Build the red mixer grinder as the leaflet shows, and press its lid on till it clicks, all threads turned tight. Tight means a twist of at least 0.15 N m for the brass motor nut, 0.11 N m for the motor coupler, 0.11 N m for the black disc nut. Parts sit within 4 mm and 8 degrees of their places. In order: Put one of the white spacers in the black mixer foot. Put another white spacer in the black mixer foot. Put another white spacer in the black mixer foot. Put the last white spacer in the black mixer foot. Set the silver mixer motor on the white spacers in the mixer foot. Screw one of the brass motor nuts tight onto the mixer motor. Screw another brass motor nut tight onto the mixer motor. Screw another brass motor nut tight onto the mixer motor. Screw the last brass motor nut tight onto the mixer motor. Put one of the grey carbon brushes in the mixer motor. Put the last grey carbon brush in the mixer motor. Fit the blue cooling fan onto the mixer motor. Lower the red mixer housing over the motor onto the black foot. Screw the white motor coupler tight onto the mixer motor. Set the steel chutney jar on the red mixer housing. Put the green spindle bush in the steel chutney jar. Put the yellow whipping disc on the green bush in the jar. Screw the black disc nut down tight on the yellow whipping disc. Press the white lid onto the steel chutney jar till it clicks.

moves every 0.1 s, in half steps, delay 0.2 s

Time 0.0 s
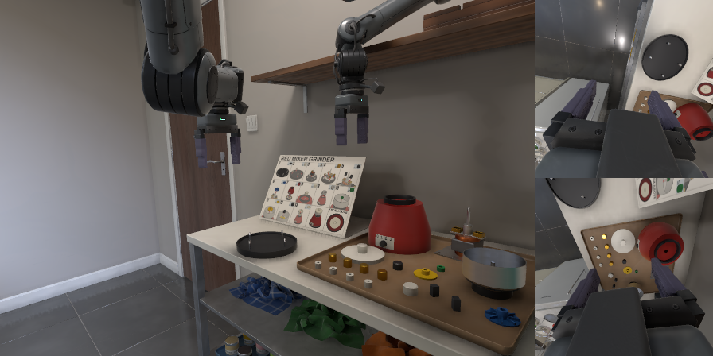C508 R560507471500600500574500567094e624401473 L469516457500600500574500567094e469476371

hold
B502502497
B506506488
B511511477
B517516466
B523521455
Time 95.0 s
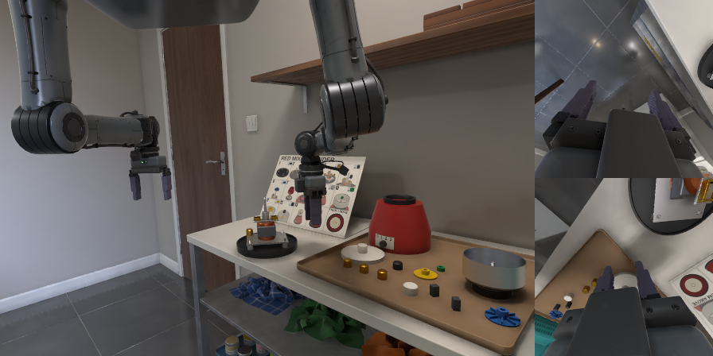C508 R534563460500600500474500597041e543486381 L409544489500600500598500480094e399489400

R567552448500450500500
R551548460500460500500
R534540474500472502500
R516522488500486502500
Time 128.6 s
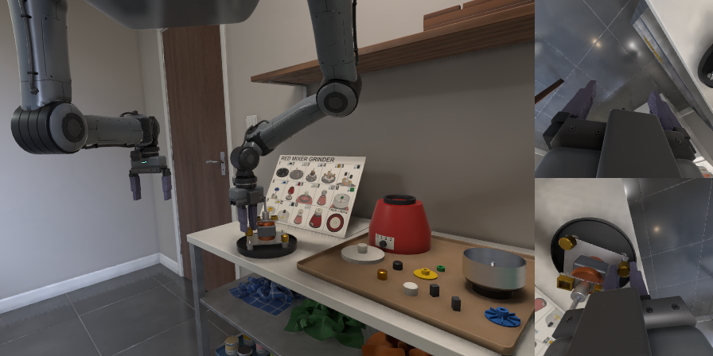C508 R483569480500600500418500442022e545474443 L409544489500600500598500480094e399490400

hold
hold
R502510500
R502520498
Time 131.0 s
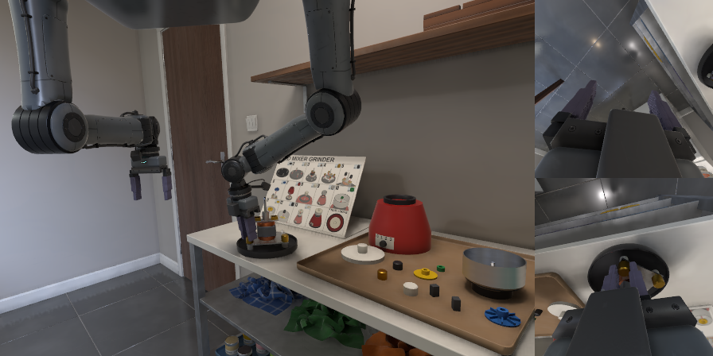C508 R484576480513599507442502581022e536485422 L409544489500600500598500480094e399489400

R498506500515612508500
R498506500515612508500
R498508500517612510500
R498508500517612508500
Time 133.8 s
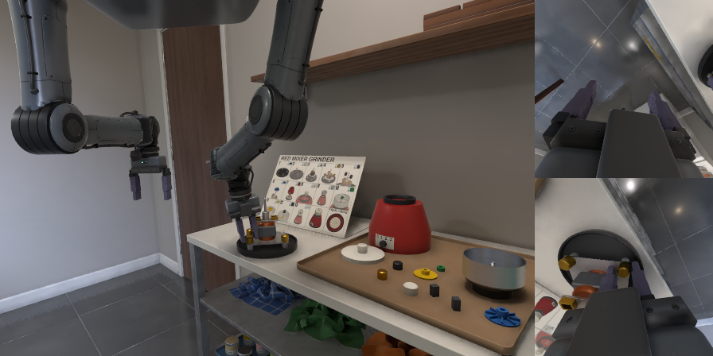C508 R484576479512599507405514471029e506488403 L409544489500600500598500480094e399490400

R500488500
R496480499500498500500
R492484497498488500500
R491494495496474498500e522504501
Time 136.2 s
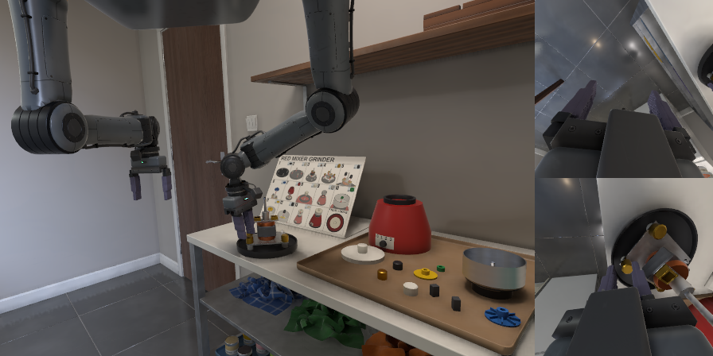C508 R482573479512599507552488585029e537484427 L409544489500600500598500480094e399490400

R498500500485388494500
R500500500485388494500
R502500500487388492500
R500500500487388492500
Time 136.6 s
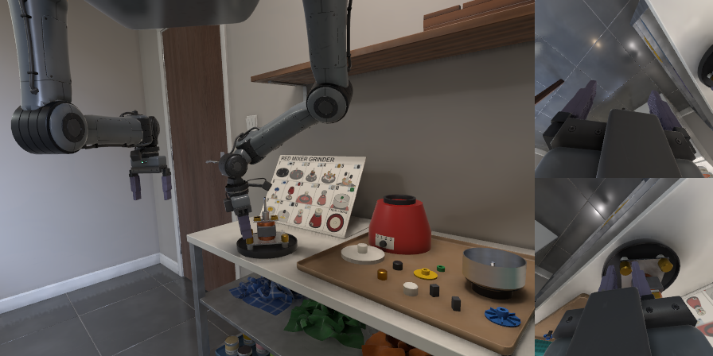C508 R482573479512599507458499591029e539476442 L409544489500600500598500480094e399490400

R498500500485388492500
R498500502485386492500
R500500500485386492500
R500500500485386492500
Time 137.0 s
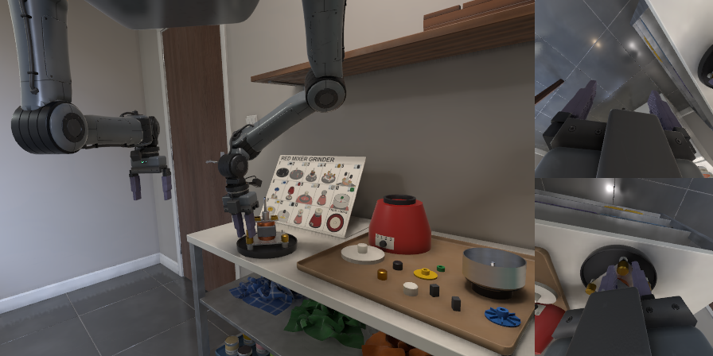C508 R482573479512599507408509537029e538470451 L409544489500600500598500480094e399490400

R498500500487388492500
R498498500487388494500
R500500498485386492500
R502500502485386492500
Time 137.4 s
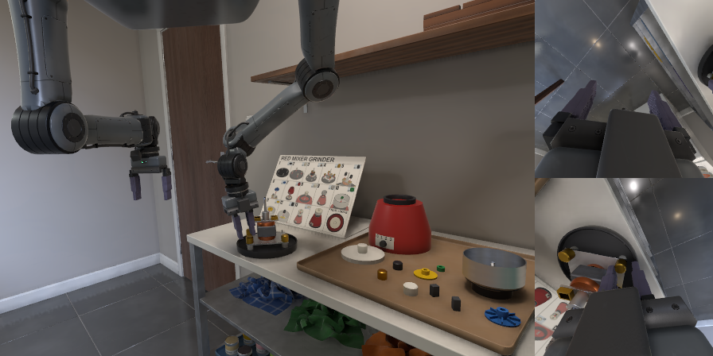C508 R482573479512599507413514453029e534463459 L409544490500600500598500480094e399490400

R504500502485388492500
R509498505487394492500
R508498503490434497500
R502500502496478499500
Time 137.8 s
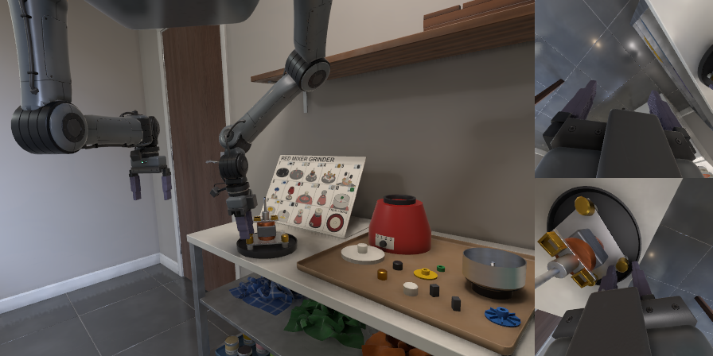C508 R483573479513599507480509402029e530455467 L409544490500600500598500480094e399490400

hold
hold
R500510500
R502520502500500500488
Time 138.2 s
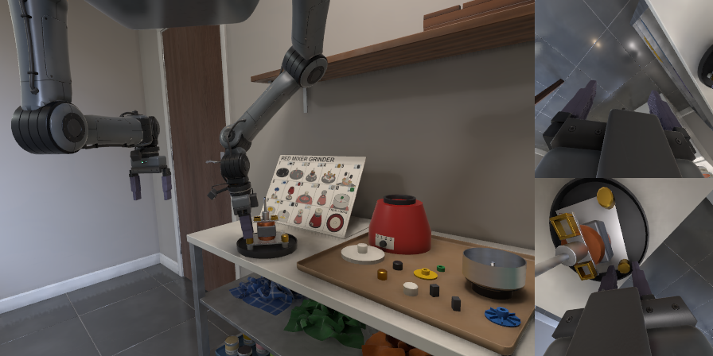C508 R483573479512599507500507400029e528452469 L409544489500600500598500480094e399490400

R502516500
hold
hold
hold
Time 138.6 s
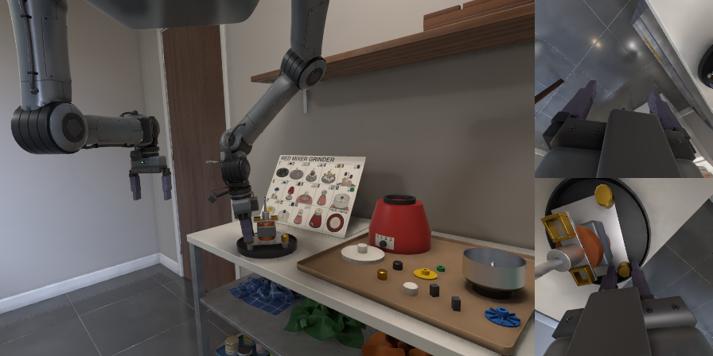C508 R484576480512599506500507400023e527454468 L409544489500600500598500480094e399490400

hold
R500500500502508500494
R500500500506546503500
R500500500511588505500
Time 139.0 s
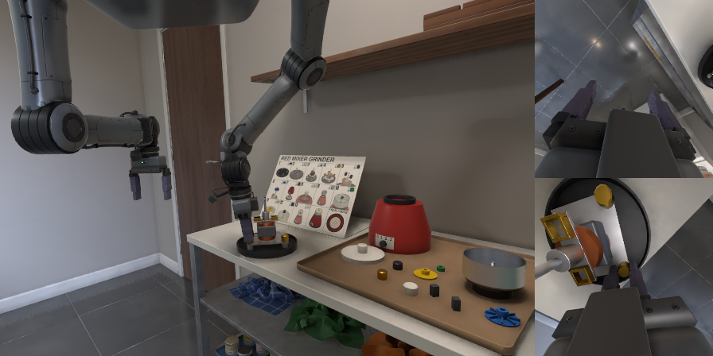C508 R484576480512599507499507400022e527454468 L409544489500600500598500480094e399490400

R500500500515606508500
R500500500515608508500
R500502500513608506500
R498502500513608506500
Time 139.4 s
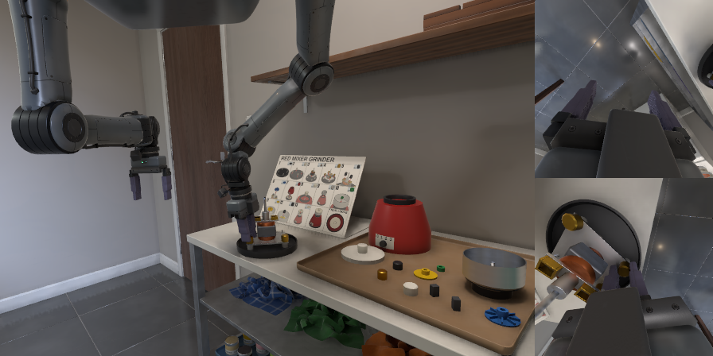C508 R484576480512599506439512422022e532458464 L409544490500600500598500480094e399490400

R498502500515608506500
R498502500515608506500
R498502500513608508500
R498502500513608508500
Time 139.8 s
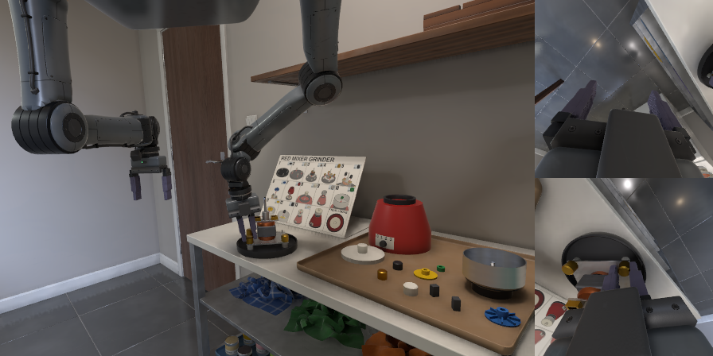C508 R484576480513599507401513494022e536466456 L409544489500600500598500480094e399490400

R498502500513608508500
R498502500513606508500
R498502500515608508500
R498502500515608508500
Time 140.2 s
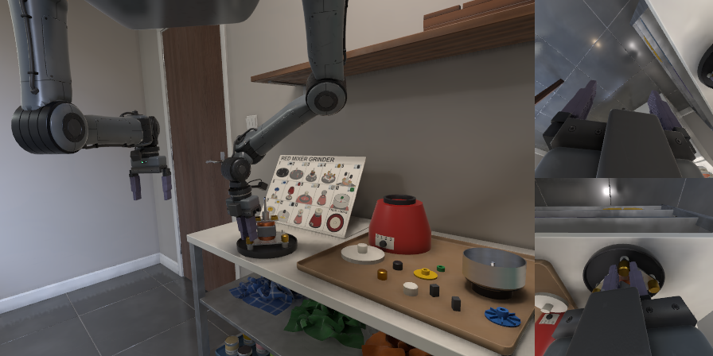C508 R484576480513599506428505569022e538473447 L409544489500600500598500480094e399490400

R496502499515608508500
R496502499515608508500
R496502499515608510500e496524451
R498502502515608510500
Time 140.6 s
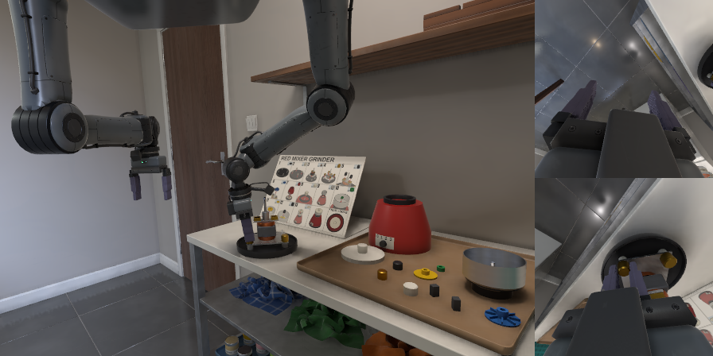C508 R484576480513599506502493600022e539479436 L409544489500600500598500480094e399490400

R498502502515608508500
R498500502513608508500
R498500502513608508500
R498500502515608506500
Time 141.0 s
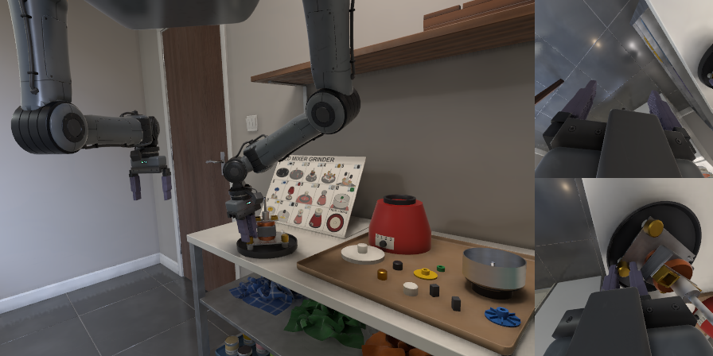C508 R484576479512599506575487565022e537484425 L409544489500600500598500480094e399490400

R498500502515608506500
R498500502513608508500
R498500502513608508500
R498500502515608508500
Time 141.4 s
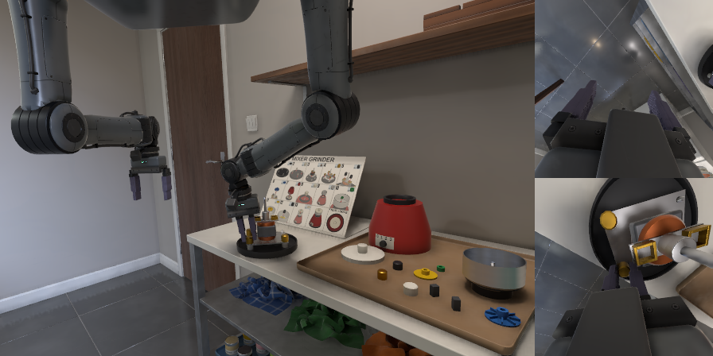C508 R484576479513599507599488488022e534488415 L409544489500600500598500480094e399490400

R498500502515608508500
R498500502515608508500e472504480
R498502500515608508500
R498500500515606510500
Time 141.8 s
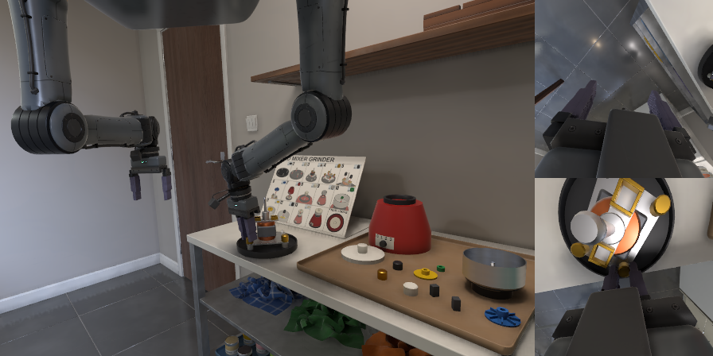C508 R484576480513599506557498418022e528489409 L409544489500600500598500480094e399490400

R498500502515606510500
R498500500515608508500
R500500500515608506500e453494490
R498500500515608506500
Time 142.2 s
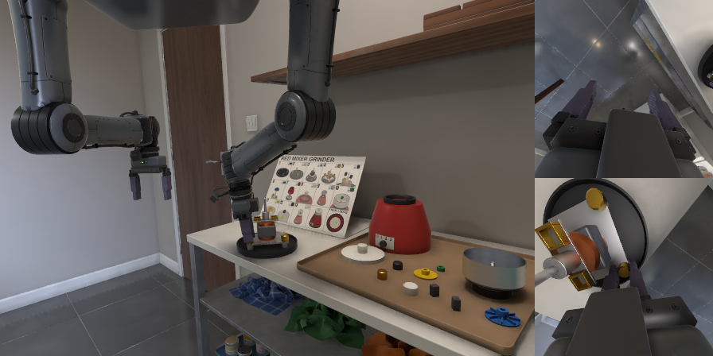C508 R484576480512599506479509403022e519489405 L409544489500600500598500480094e399490400

R500500500515608506500e452492494
R498500500513600506510e474496497
R498500500508560503507
R498500500504520501500
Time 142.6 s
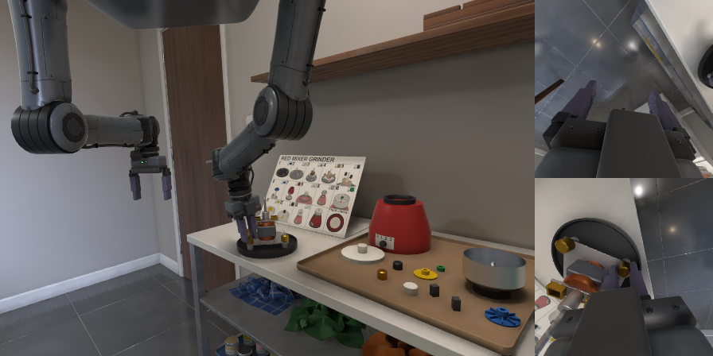C508 R484576480512599506414514451022e508488403 L409544490500600500598500480094e399489400

hold
R500500500
hold
hold
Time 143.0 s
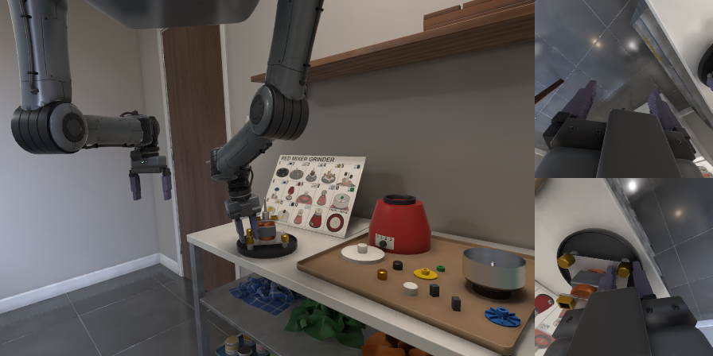C508 R484576479513599507407514467031e506488403 L409544489500600500598500480094e399490400

hold
R498490500
R496482499500498500500e514504498
R492484497498488500500
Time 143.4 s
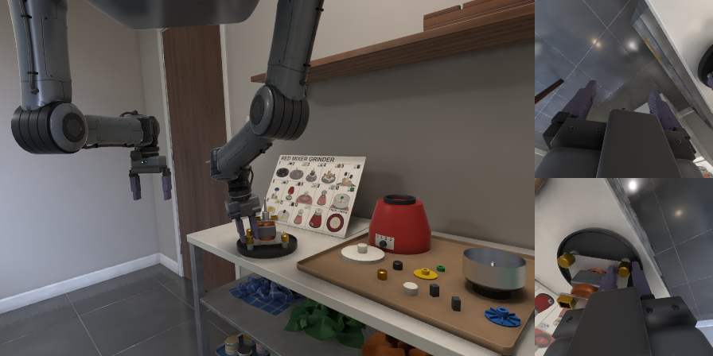C508 R484576479513599507407514467029e507488403 L409544489500600500598500480094e399490400

R491492495496474499500
R492498497492438497500
R496500499489404495500
R502500500487390492500
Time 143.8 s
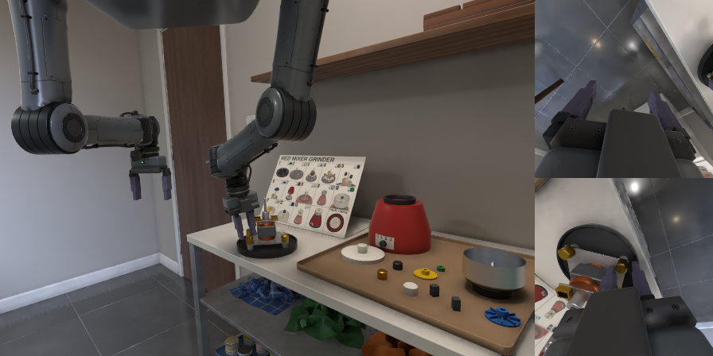C508 R482573479512599507413514452029e510488403 L409544489500600500598500480094e399490400

R502500500485388492500e557502513
R500500500485388492500
R502500500485388494500
R498500500487388494500
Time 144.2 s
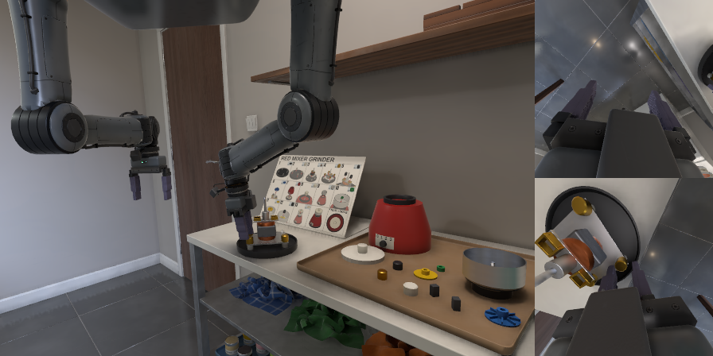C508 R482573479513599507478509403029e521489405 L409544489500600500598500480094e399490400

R500500500487388494500
R500500500485388492500
R500498502485388492500
R500500500485388494500
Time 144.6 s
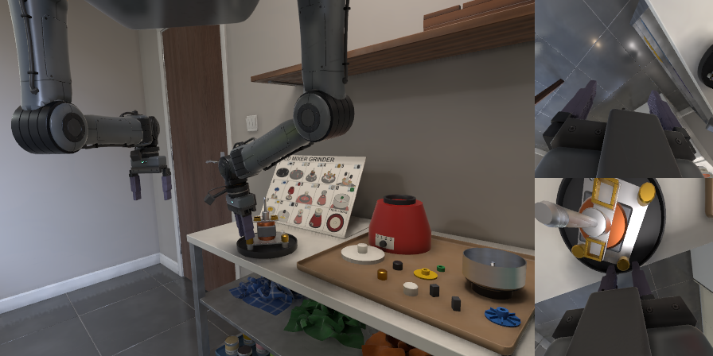C508 R482573479512599507560498420029e529489408 L409544489500600500598500480094e399489400

R500500500485388494500e522492535
R500500500485388492500
R500500502485388492500
R498502498485388494500
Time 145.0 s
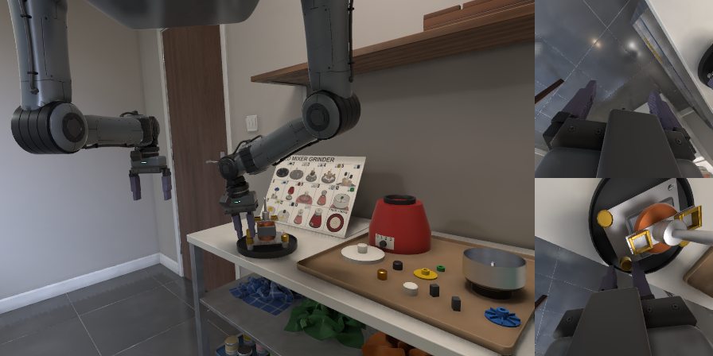C508 R482573479513599507599488495029e534488415 L409544489500600500598500480094e399490400

R498500500485388494500
R500500500485388492500
R500500502485388492500
R500500500485388492500
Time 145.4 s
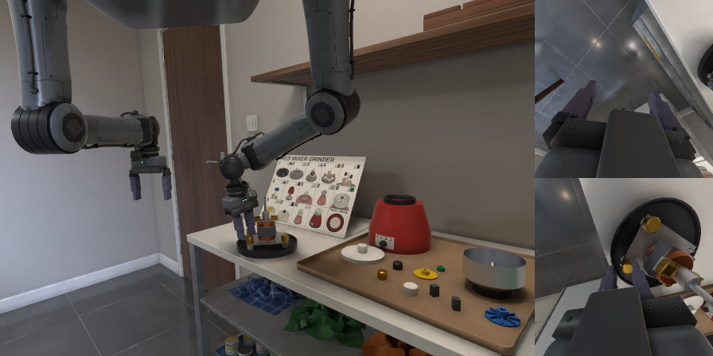C508 R482573479512599507559487580029e537484427 L409544490500600500598500480094e399490400

R500498500485390494500e506468563
R500500500485390494500
R500500500487388492500
R498500498487388492500
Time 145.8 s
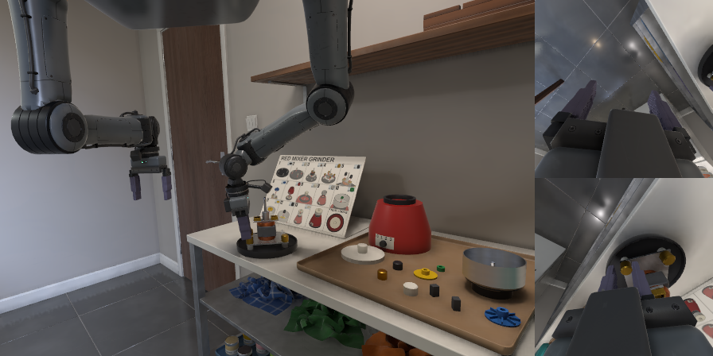C508 R482573479512599507488495599029e538479437 L409544489500600500598500480094e399490400

R500500500485388492500
R500500502485388492500
R498498502485388492500
R498500500485388492500
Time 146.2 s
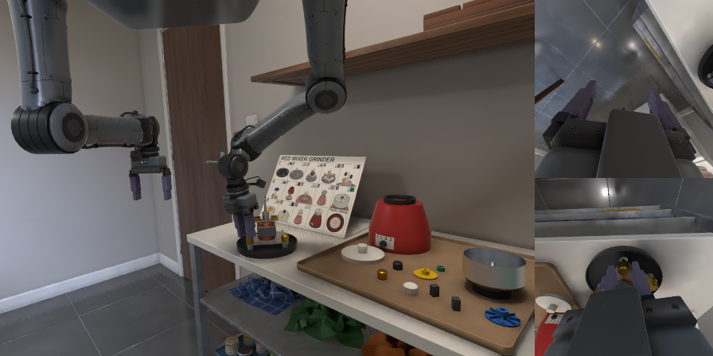C508 R482573479513599507417507555029e538472449 L409544489500600500598500480094e399489400

R500500500487388494500
R500500500487388494500
R500500498485386492500
R498500500485386492500
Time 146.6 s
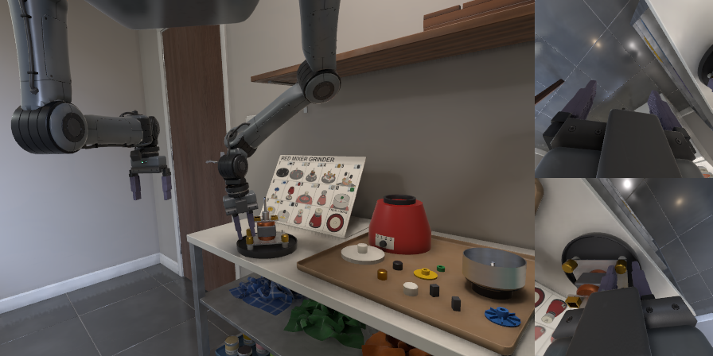C508 R482573479512599507409514462029e534462460 L409544489500600500598500480094e399489400

R500498502487388492500
R506498503487388492500
R508500503487396492500
R506500503491436495500
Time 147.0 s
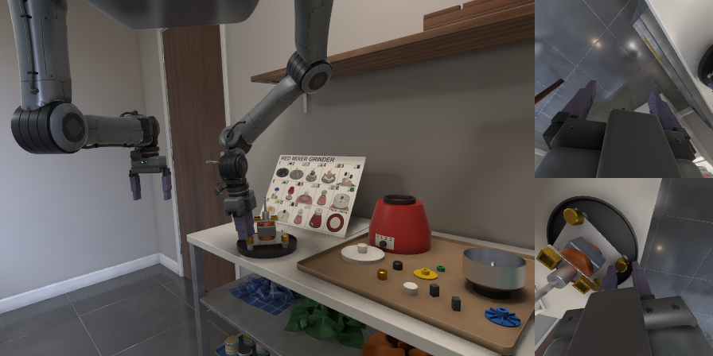C508 R482573479512599507461512409029e530456465 L409544489500600500598500480094e399489400

R504500502496478499500
hold
hold
hold
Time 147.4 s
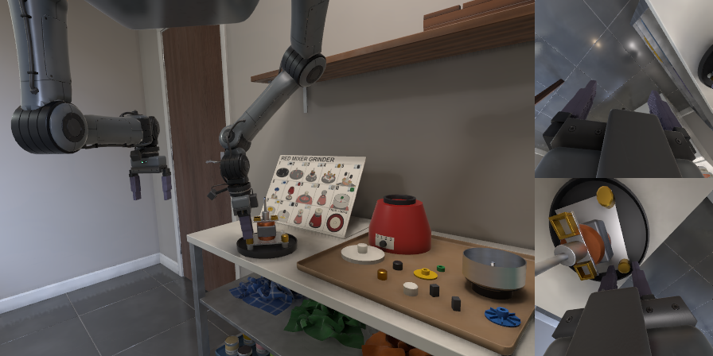C508 R483573480512599507500507400029e527452469 L409544489500600500598500480094e399489400

hold
R500500498
hold
hold
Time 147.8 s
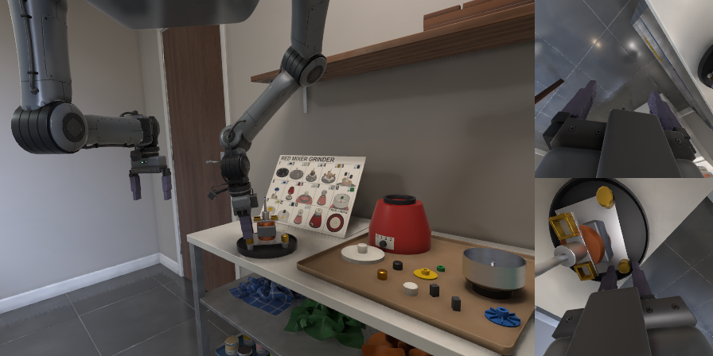C508 R483573479512599507499507400029e528452469 L409544489500600500598500480094e399489400

hold
R502512500
R502522500500500498488
hold
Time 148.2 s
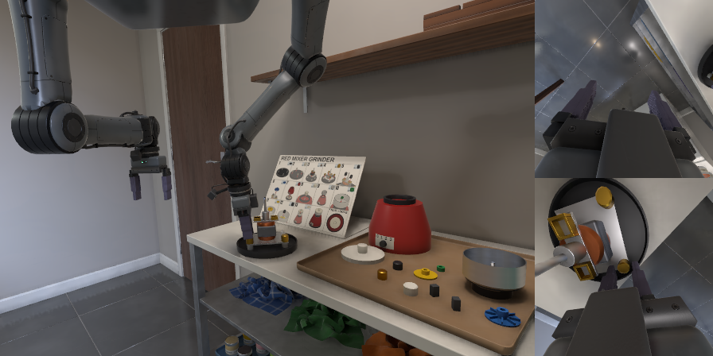C508 R483574479512599507499507400029e528452469 L409544490500600500598500480094e399489400

R498504502
R502500502
hold
hold
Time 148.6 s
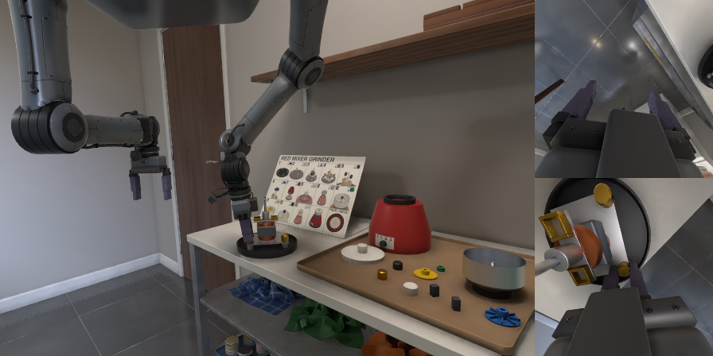C508 R483576480513599507499507400022e526453468 L409544490500600500598500480094e399489400

R502500498502508502494
R502500498505546505500
R502502498511586505500
R502502498513606506500
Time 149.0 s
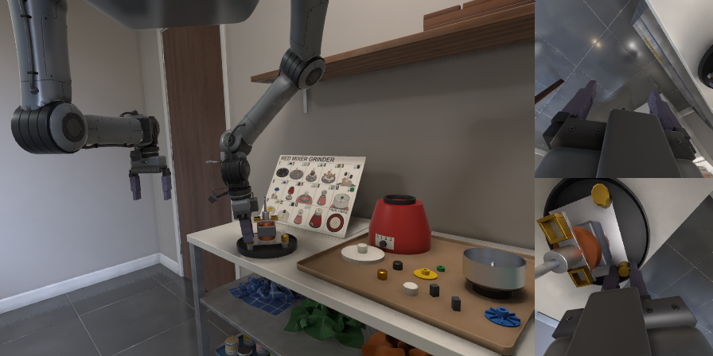C508 R483576480512599507492507401022e527453468 L409544490500600500598500480094e399489400

R501502496513610506500
R501502496513610506500
R501502496515612506500
R501502496513610506500
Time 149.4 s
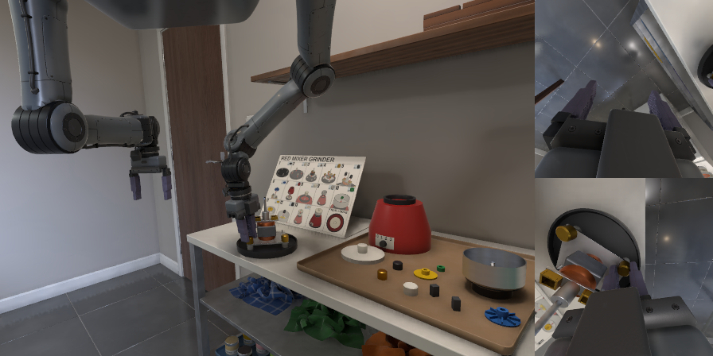C508 R484576480512599506418513444022e533462461 L409543490500600500598500480094e399489400

R501502496513610508500
R499502496513610508500
R499502496513610508500
R499504496513610508500
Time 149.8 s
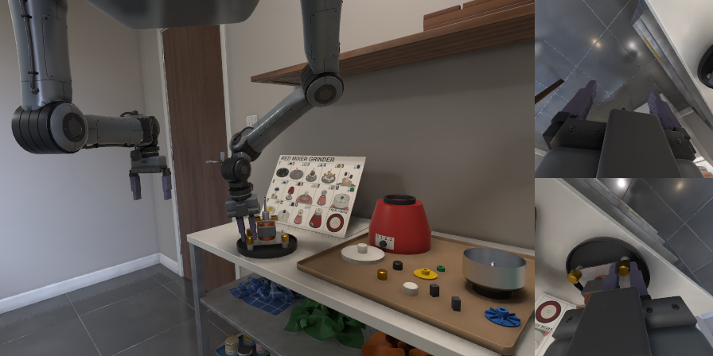C508 R484576480512599507404510524022e537469453 L409544490500600500598500480094e399489400

R497504496513610510500
R497504496513612510500
R497504496513612510500
R496504498513610508500
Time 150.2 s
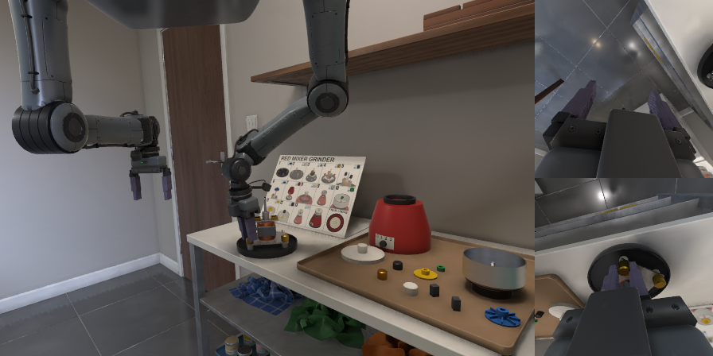C508 R484576480513599507453500588022e539476443 L409544490500600500598500480094e399489400

R496504498515610508500
R496504498515612508500
R496504499515612510500
R496506499515610508500
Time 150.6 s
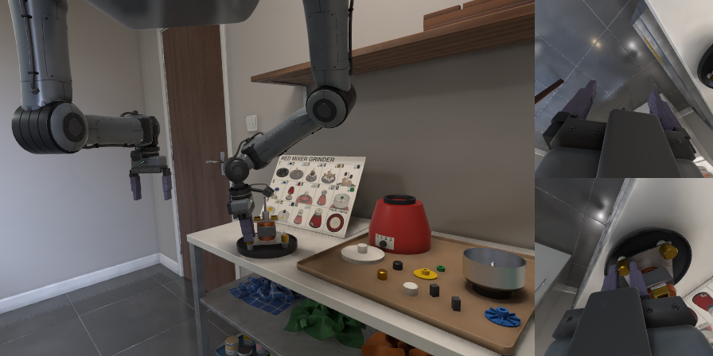C508 R484576479513599506523491597022e538481434 L409544490500600500598500480094e399489400

R496506499515610508500
R498506500515612506500
R498506500515612506500
R498506502515610508500
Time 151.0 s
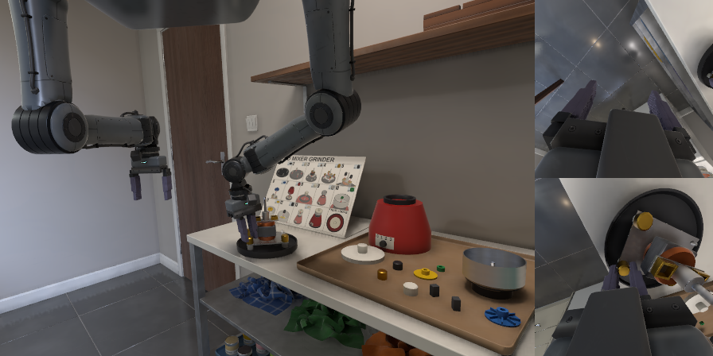C508 R484576479512599506587487547022e536486421 L409544489500600500598500480094e399489400

R498506502513608510500e480508469
R498508502502594518500
R498512502492580527500
R498514498495582520500
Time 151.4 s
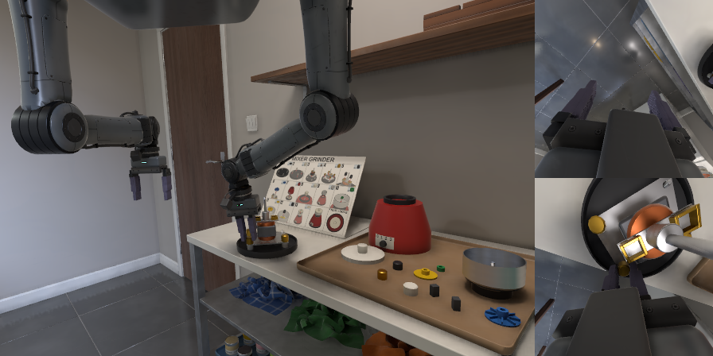C508 R484576480508600504592494462022e530489410 L409544489500600500598500480094e399489400

R498514498499594506500
R498510498500606502500
R498508498500614502500
R498506498500616500500e459498491
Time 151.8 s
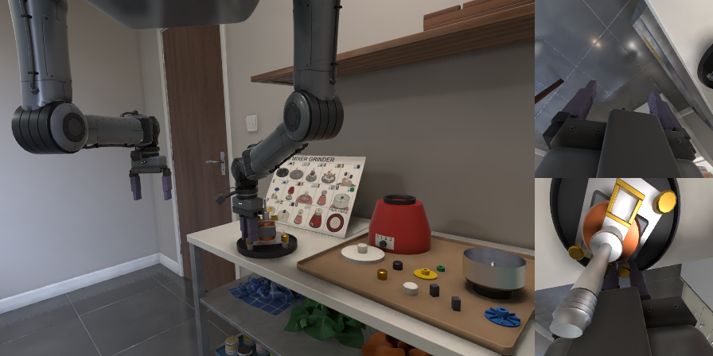C508 R484577480500600500556500417023e523489405 L409544490500600500598500480094e399489400

R500506498500608500500
R500504498500568500500
R500504498
hold
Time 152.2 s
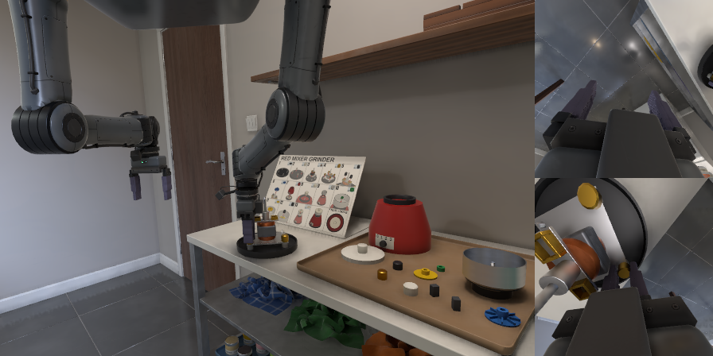C508 R483578480499600500482500402023e514489402 L409544490500600500598500480094e399490400

hold
R500504498498502500510
R500504498498502500509
hold
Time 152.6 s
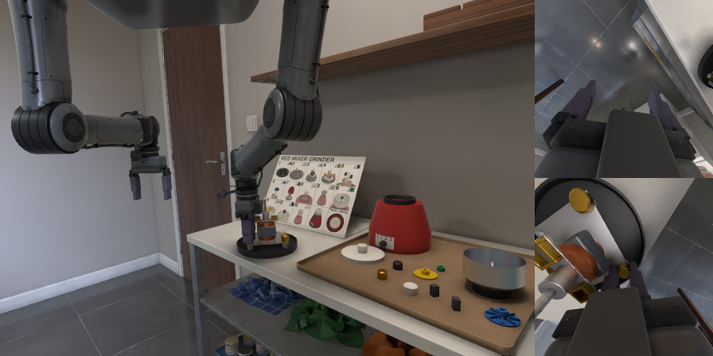C508 R483578480500600500477500403022e513489402 L409544490500600500598500480094e399490400

R500504498500502500500
R500500500
hold
hold
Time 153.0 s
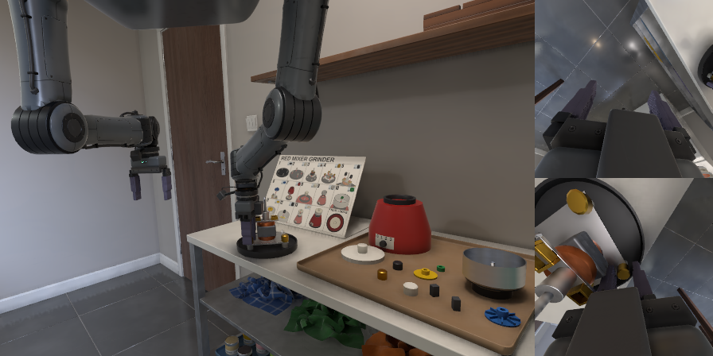C508 R483578479500600500477500403031e512489402 L409544489500600500598500480094e399490400

hold
R500466500
R500432500
R500420500
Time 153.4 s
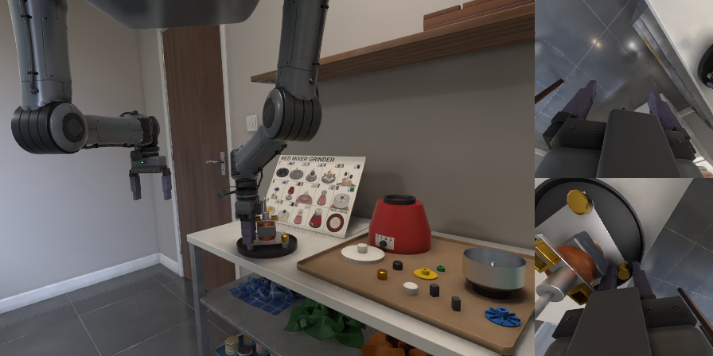C508 R484577479500600500476500403031e512489402 L409544489500600500598500480094e399490400

R504422497500496500510
R529444481500478500500
R557472465498456500500
R575494453498442500500
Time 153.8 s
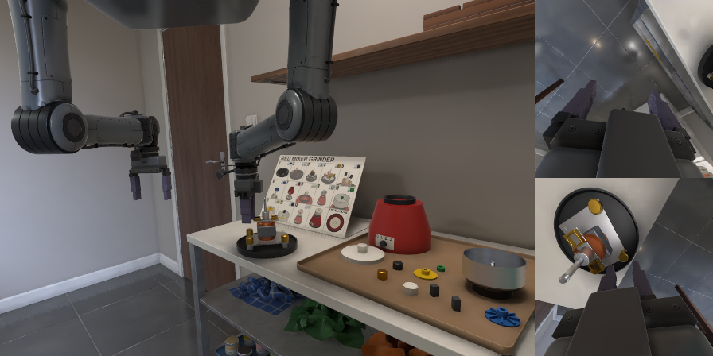C508 R486559478500600501483501401037e521490397 L409543490500600500598500480094e399490400

R577504451500436500500
R579508450500436500500
R579510450500436500500
R581512452500436500500
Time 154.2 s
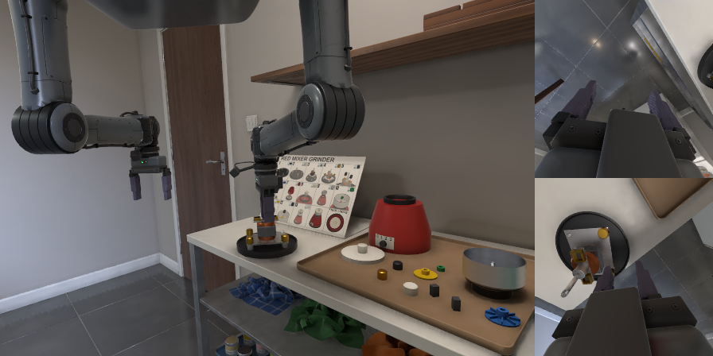C508 R500559469500600500524500403041e527489386 L409544489500600500598500480094e399490400

R579514452500436498500
R579516452500436498500
R581516450500436500500e497484457
R579518450500436500500
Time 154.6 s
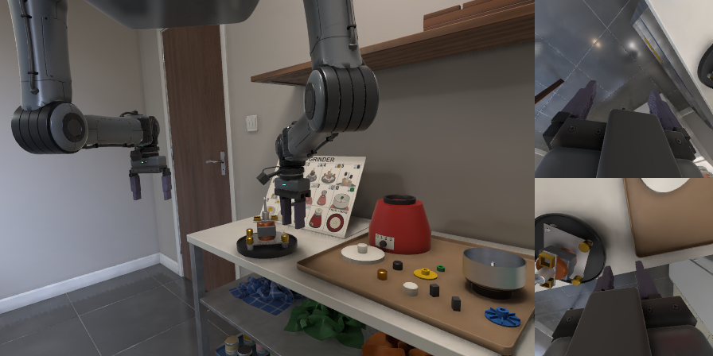C508 R520562457500600500571500430041e529484369 L409544489500600500598500480094e399490400

R579518452500436500500
R579520452500436500500
R579522450500436500500
R579524450498436500500
